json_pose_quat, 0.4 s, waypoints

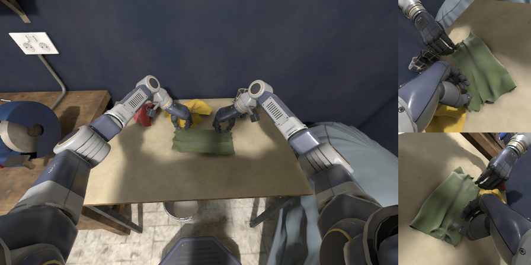R 579 -140 849, -1 -1 -100, 10 100 -1, 15, tips 15 32 124, 21 62 125, 4 62 125, -13 61 122, -28 65 109. L 606 48 849, -1 0 -100, 11 99 0, 15, tips 15 -32 124, 21 -61 126, 4 -62 125, -13 -61 122, -28 -64 109. Base. Head -3 50. Camera 112 -4 1403, 64 -3 -77, -5 -100 0
{"right": {"position": [0.579, -0.140, 0.849], "rotation": [0.003, -0.049, -0.999, 0.003], "gripper": 0.015, "thumb": [0.015, 0.032, 0.124], "index": [0.021, 0.062, 0.125], "middle": [0.004, 0.062, 0.125], "ring": [-0.013, 0.061, 0.122], "little": [-0.028, 0.065, 0.109]}, "left": {"position": [0.606, 0.048, 0.849], "rotation": [0.003, -0.054, -0.999, 0.000], "gripper": 0.015, "thumb": [0.015, -0.032, 0.124], "index": [0.021, -0.061, 0.126], "middle": [0.004, -0.062, 0.125], "ring": [-0.013, -0.061, 0.122], "little": [-0.028, -0.064, 0.109]}, "base": [0.000, 0.000, 0.000], "head": [-0.054, 0.872]}

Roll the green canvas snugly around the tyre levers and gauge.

{"right": {"position": [0.567, -0.120, 0.847], "rotation": [0.004, -0.029, -1.000, 0.003], "gripper": 0.008, "thumb": [0.015, 0.036, 0.124], "index": [0.021, 0.058, 0.125], "middle": [0.004, 0.058, 0.125], "ring": [-0.013, 0.058, 0.122], "little": [-0.027, 0.061, 0.109]}, "left": {"position": [0.586, 0.030, 0.846], "rotation": [-0.001, -0.031, -1.000, -0.001], "gripper": 0.008, "thumb": [0.015, -0.037, 0.124], "index": [0.021, -0.056, 0.125], "middle": [0.004, -0.058, 0.125], "ring": [-0.013, -0.058, 0.122], "little": [-0.027, -0.060, 0.109]}}
